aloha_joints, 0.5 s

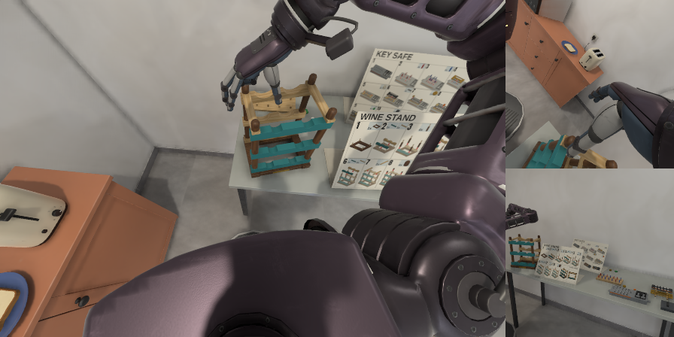R joints 113 57 -90 122 122 -63 -19, 374 -81 405, 1 2 -100, 11 99 2, 81, tips 13 -10 103, 20 87 105, 5 90 105, -8 34 55, -18 32 50. Torso joints 721. Base. Camera 112 -17 642, 44 -10 -89, -23 -97 0
[1.968, 0.989, -1.564, 2.121, 2.136, -1.107, -0.329, 1.00, 0.013, -0.010, 0.103, 0.020, 0.087, 0.105, 0.005, 0.090, 0.105, -0.008, 0.034, 0.055, -0.018, 0.032, 0.050, 0.721, 0.000, 0.000, 0.000]

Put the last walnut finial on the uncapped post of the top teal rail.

[2.007, 0.979, -1.533, 2.132, 2.167, -1.128, -0.271, 1.00, 0.013, -0.010, 0.103, 0.020, 0.088, 0.104, 0.005, 0.090, 0.105, -0.008, 0.034, 0.055, -0.018, 0.033, 0.050, 0.721, 0.000, 0.000, 0.000]
